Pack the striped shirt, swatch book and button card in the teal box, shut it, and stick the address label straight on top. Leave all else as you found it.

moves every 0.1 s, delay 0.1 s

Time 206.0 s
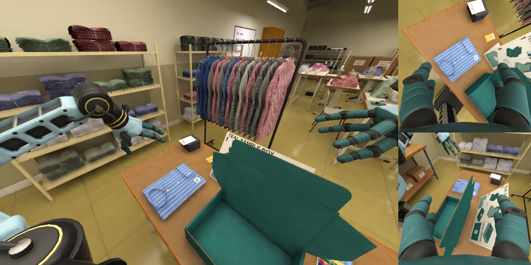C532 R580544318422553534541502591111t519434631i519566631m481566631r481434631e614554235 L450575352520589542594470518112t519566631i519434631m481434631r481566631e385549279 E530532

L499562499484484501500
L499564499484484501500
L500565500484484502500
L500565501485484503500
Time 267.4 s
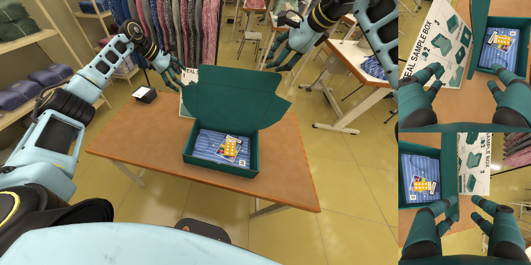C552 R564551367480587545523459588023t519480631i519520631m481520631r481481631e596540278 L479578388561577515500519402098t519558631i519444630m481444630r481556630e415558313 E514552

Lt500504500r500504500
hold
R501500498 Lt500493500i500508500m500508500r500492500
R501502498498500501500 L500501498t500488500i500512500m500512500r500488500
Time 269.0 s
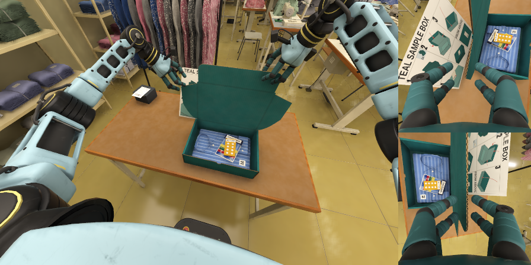C552 R564563367477592531524474594023t519480631i519520631m481520631r481481631e592543280 L479582388561577515500519402035t519524632i519474632m481474632r481526632e415560312 E514552

Ri500499500m500499500 Li500503499r500497499
Rt500504500i500495500m500496500r500504500 Lt500489497i500513496m500513496r500487496
Lt500496499i500508498m500507498r500492498
Rt500504500m500496500r500504500 Lt500490496i500518494m500518494r500482494
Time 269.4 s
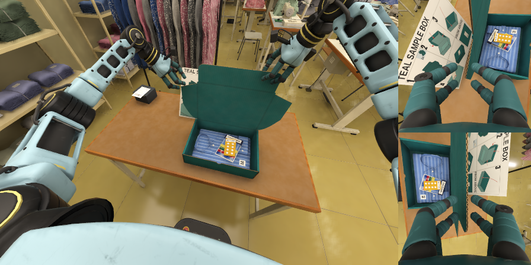C552 R564563367477592531524474594020t519482631i519518631m481518631r481482631e592543280 L479582388561577515500519402018t519516630i519483630m481483629r481517630e415560312 E514552

Rt500504500i500495500m500496500r500504500 Lt500505502i500495502m500495502r500505502
Rt500504500m500496500r500504500
Rt500504500i500495500m500496500r500504500
Rt500504500i500495500m500496500r500504500
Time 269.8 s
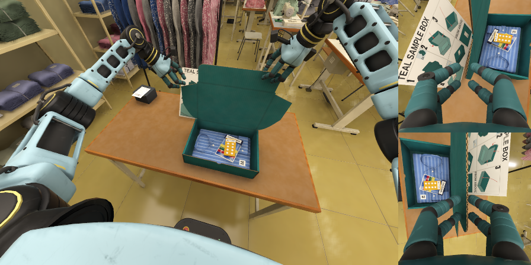C552 R564563367477592531524474594010t519486631i519513631m481514631r481487631e592543280 L479582388561577515500519402019t519519631i519484630m481483630r481516630e415560312 E514552

Rt500504500i500495500m500496500r500504500
Rt500504500i500495500m500496500r500504500
Rt500504500i500501500m500496500r500499500
Rt500504500i500501500m500496500r500499500
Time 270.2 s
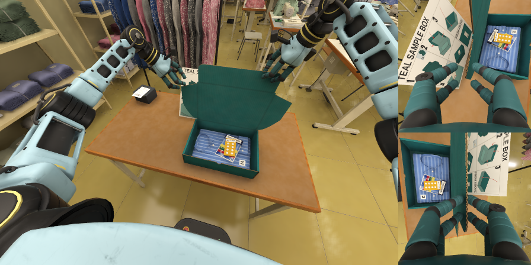C552 R564563367477592531524474594002t519491631i519509632m481509631r481489631e592543280 L479582388561577515500519402024t519520631i519480631m481480631r481520631e415560312 E514552

Rt500504500m500496500
Rt500508496i500482492m500487493r500516493
Rt500516490i500469482m500475484r500528484
Rt500522485i500463473m500467475r500535476
Ri500465475m500469477r500533478
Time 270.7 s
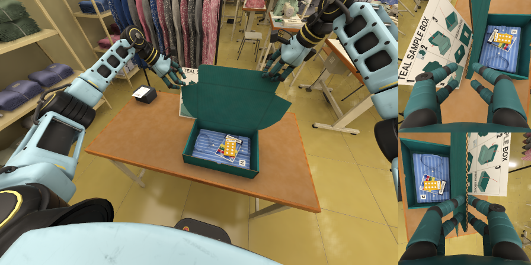C552 R564563367477592531524474594000t519494630i519508631m481505630r481491630e592543280 L479582388561577515500519402024t519520631i519480631m481480631r481520631e415560312 E514552

R501499497503500500500t500520487
R501499496506499499500
R500499494511499498500
R499500492515499496500
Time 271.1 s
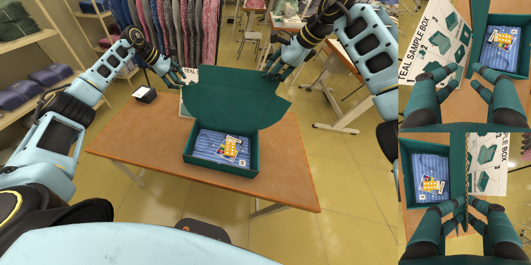C552 R564563367477591533524472593000t519495629i519508631m481505630r481492630e594544279 L479582388562577515500519402024t519520631i519480631m481480631r481520631e415560312 E514552

R499500489519500496500
R498501486521500495500
R498502485522499495500
R497503484522499495500t500518488m500469476
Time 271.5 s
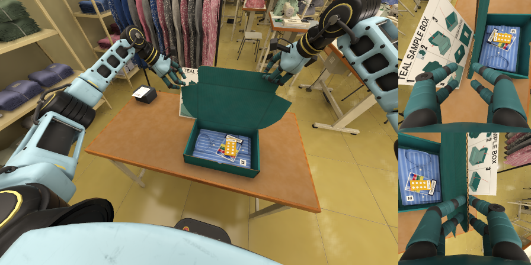C552 R564563364482584551523454586000t519496629i519508631m481505630r481492630e603549273 L479582388562577515500519402024t519520631i519480631m481480631r481520631e415560312 E514552

R496505485522499495500
R496506485522499495500
R497507486522499494500t500517490i500464474
R497509487522498494500
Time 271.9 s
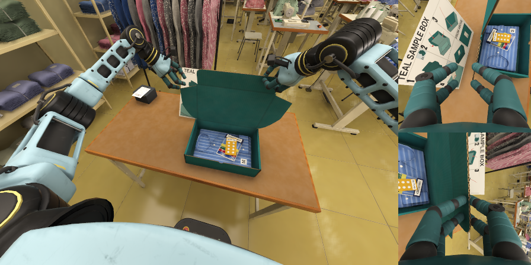C552 R563564360487570570519432571000t519497628i519509632m481506630r481492630e612554264 L479582389562577515500519402024t519520631i519480631m481480631r481520631e415560313 E514552

R497510488520498494500
R497512488517498495500t499515492i500463473
R497514488512499497500
R496517488507499498500i500462472m500467475
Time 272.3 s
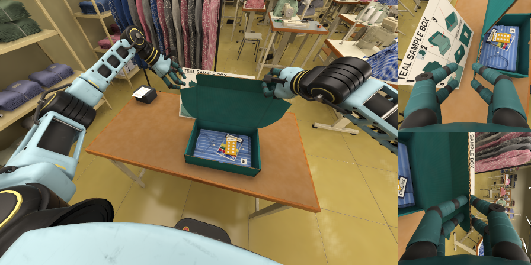C552 R562566357490552585514417553000t519497628i519510632m481506630r481492629e617559256 L479582389562577515500519402024t519520631i519480631m481480631r481520631e415560313 E514552

R497521489
R497523492
R498521495m500467475r500529481 L500501501
hold
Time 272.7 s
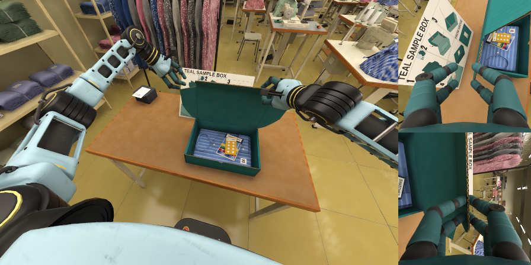C552 R561570353490546588513413547000t518496628i519508631m481507631r481495629e619562252 L479582389561577515500519402024t519520631i519480631m481480631r481520631e415560314 E514552

R499510501
Rt500519489i500466474
R499505501
hold
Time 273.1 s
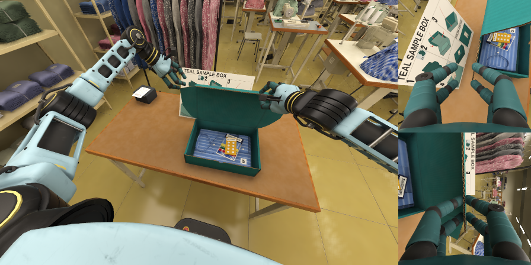C552 R561573352490546588512413547000t518494629i519506630m481507630r481495630e619563251 L479582389561578515500519402024t519520631i519480631m481480631r481520631e415560313 E514552

R499506501t500514493i500475484m500475484r500521487
R499511500t500504498i500492496m500492496r500506497
R499518499t500499500i500501500m500501500r500499500
R498523498t500497500i500503500m500503500r500496500
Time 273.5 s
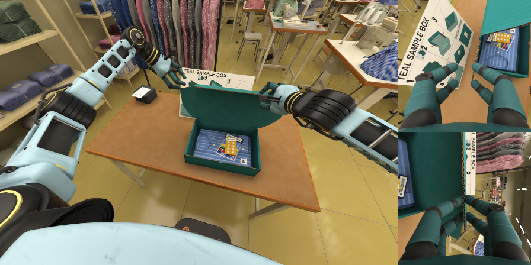C552 R561573352490546588512413547000t518493629i519507630m481508630r481494630e619563251 L479582389561577515500519402024t519520631i519480631m481480631r481520631e415560314 E514552

R498525499t500495500i500506500m500504500r500493500
R499524499t500488501i500512500m500508500r500487501
R500521500i500513500m500508499
R500516501t500493501i500511500r500492501
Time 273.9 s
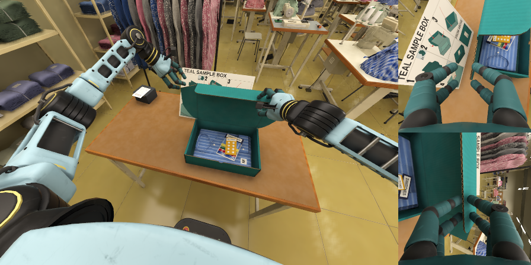C552 R560580351490547588512413547010t518487630i519514631m481518632r481488630e619566249 L479582389561577515500519402024t519520631i519480631m481480631r481520631e415560313 E514552

R500510501i500507499
R500500500i500502499m500495498
R500488498i500497500m500492498
R499472497m500490499r500499500
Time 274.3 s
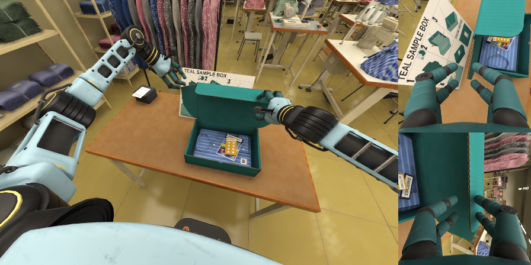C552 R560583351491547588512413547028t518480631i519524630m481529631r481481631e619567249 L479582389561577515500519402024t519520631i519480631m481480631r481520631e415560313 E514552

R499459495i500496501m500490499
R498449491498500501500m500490499
R500446488497501503500
R508453487494503509500m500498500
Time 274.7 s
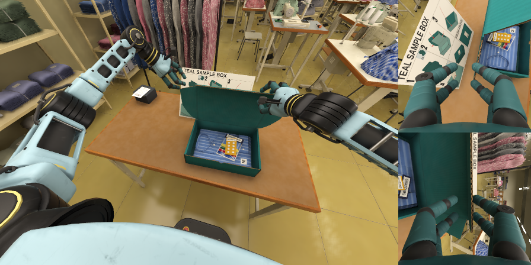C552 R560572349490547587513413548024t518480631i519521631m481520630r481480631e620562249 L479582389561577515500519402024t519520631i519480631m481480631r481520631e415560313 E514552

R518464488490505514500m500502501
R530475491487505517500
R540481493485505517500m500503501
R548489497484505516500
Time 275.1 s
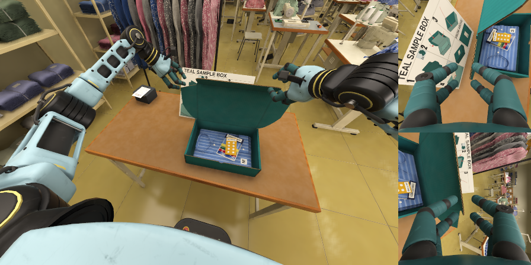C552 R565558345487554583526421556023t518480631i519520631m481518631r481480631e621556248 L479582389562577515500519402024t519520631i519480631m481480631r481520631e415560313 E514552

R553498502483504516500
R554511509482503515500
R551523515482501515500
R542536520482499515500
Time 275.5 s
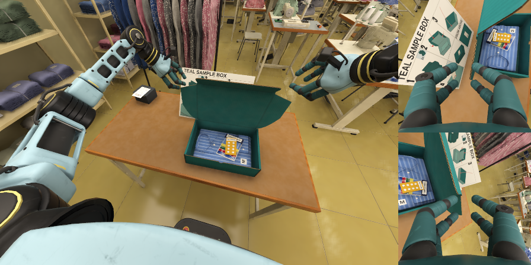C552 R581557346479567572542440568023t518480631i519520631m481520631r481480631e623554244 L479582389561577515500519402024t519520631i519480631m481480631r481520631e415560313 E514552

R533544524482497514500
R522548525483496514500
R513546524484495513500
R506539518487495511500
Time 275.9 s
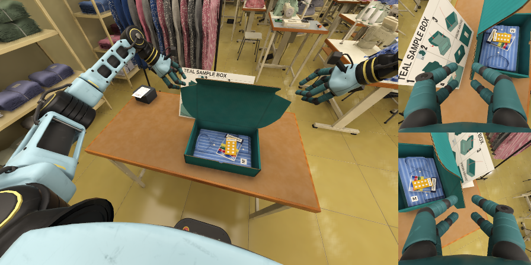C552 R594571353465576555548464580023t518480631i519520631m481520631r481480631e619557251 L479582389561578515500519402024t519520631i519480631m481480631r481520631e415560313 E514552

R502528512490496508500
R500516506
hold
R499501500500500500500
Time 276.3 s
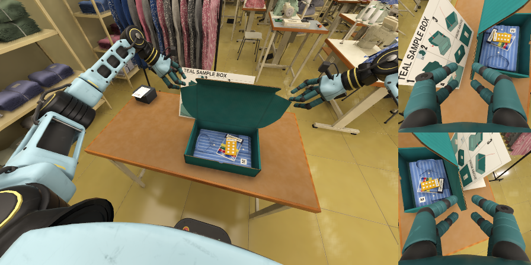C552 R595582358453577543547481586023t518480631i519520631m481520631r481480631e614559260 L479582388561578515500519402024t519520631i519480631m481480631r481520631e414560312 E514552

hold
hold
R499501500 L501501499
R498506507500499500500 L504508497500498500500
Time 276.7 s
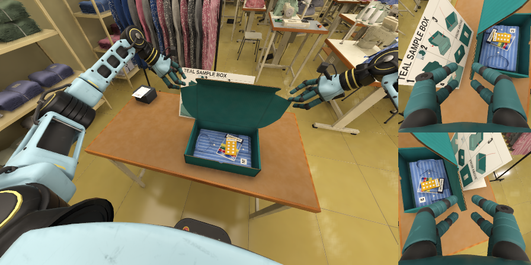C552 R595582359453577542547481586023t518480631i519520631m481520631r481480631e613559261 L479582388561577515500519402024t519520631i519480631m481480631r481520631e415560313 E514552

R497514513500497500500 L508516496499497500500
R492523514 L511525495499497500500
R487530510 L514530496
R486529504 L513528496
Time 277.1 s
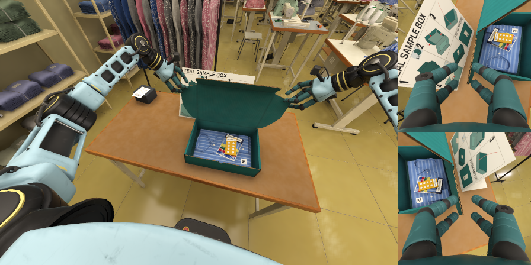C552 R594588363451577541545482588023t518480631i519520631m481520631r481480631e610560265 L482588388561578516503518402024t519520631i519480631m481480631r481520631e414562312 E514552

R488523501 L510521495
R493513499 L506512496
hold
hold
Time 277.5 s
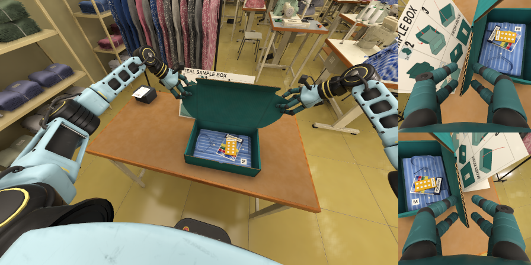C552 R590595364452577541545481588023t518480631i519520631m481520631r481480631e609564265 L485595387561578516503518402024t519520631i519480631m481480631r481520631e415565312 E514552

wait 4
R499499498
L499499498
hold
hold
hold
R499499498498502501500t500505500i500495500m500495500r500504500 L500499499498497499500t500495500i500505500m500504500r500495500
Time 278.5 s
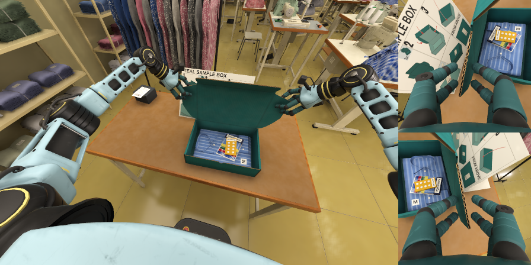C552 R590595364452577541545481587023t518480631i519520631m481520631r481480631e609564265 L485595387561578516503518402024t519520631i519480631m481480631r481520631e415565311 E514552

R499498498496506503500 L500499498496494499500
R498498497493510505500m500495500r500504500 L499498497492489498500t500495500m500504500
R498497495491514507500t500503499i500495498m500496499r500504499 L499498495489486497500t500497499i500504499m500504499r500496499
R498497493489516508500t500509497i500486494m500486495r500514495 L499497493486484497500t500491496i500513495m500513495r500487495
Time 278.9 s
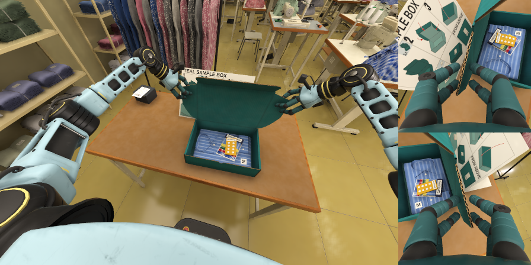C552 R590595363452578540552488585014t518485631i519516631m481515631r481484631e609564265 L485595386561578516511512401015t519515631i519485631m481484631r481515631e414565311 E514552

R498497492488517509500t500514494i500478490m500479490r500521491 L499497492485483497500t500499500i500501500m500501500r500499500
R498498491487517509500t500510496i500485494m500484493r500515494 L499497491484483497500t500501501i500498501m500500501r500502501
R498497491487517509500t500506498i500497500m500492497r500503499 L499497490484483497500m500498502
R497497491487518509500t501504499i500503502m500495499r500496502 L499498490484483498500t500502501
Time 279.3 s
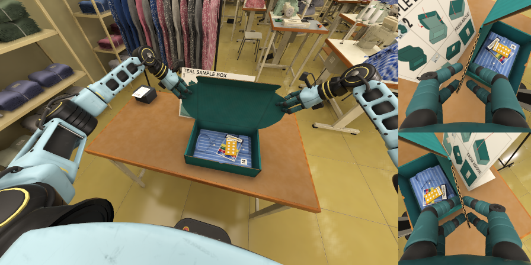C552 R589595361452579539568505574000t518487630i519503626m481511630r481496627e610564264 L485595384560578515530494405011t519514631i519488630m481484631r481512630e413565310 E514552

R496497491487518509500t501504499i500506503m500497499r500494503 L499499490484483498500m500502500
R495498491486518509500t501503499m500497499 L500499490484483498500m500504499
R494498491486518509500i500505502m500496499r500495502 L501499489484483498500t500499499m500505498
R493499492486518509500t501503499m500496498r500496501 L503500489484483498500t500498499m500507498
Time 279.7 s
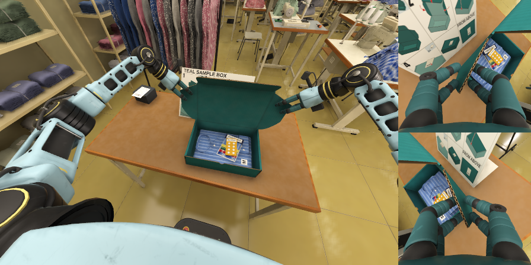C552 R588594359452580536580523556006t518485631i519508629m481516631r481491629e611563263 L485594381560579512548476416015t518517632i519486631m481481633r481514631e412565310 E514552

R493499492486518509500t501503499i500503501m500496499 L504500490484483498500t500497499m500508498
R493500493486518509500i500503501r500497501 L504500490484483498500
R493500494486517509500t500502500m500495499 L505500491484482498500t501495498m500509497
R492501495486518509500t500503499 L505501492484482499500m500510497
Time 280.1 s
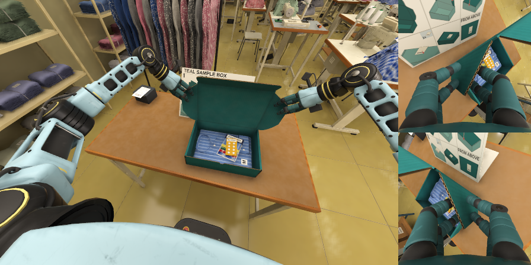C552 R586594356451580534586538534010t518484631i519511630m481518632r481488630e612563262 L486594378559580509563461433016t518518632i519486631m481482632r481514631e412565310 E514552

R491501495486518508500m500494498 L506501492484482499500t501494498
R488502494485517507500 L508501490483483499500t501495498i500501500m500508497r500499500
R485502494485517507500 L511502489483483500500t500492498i500507498m500511496r500493498
R483502495485517507500t501505498i500498499m500492497r500502499 L514502489483483500500t500488496i500513495m500517494r500487495
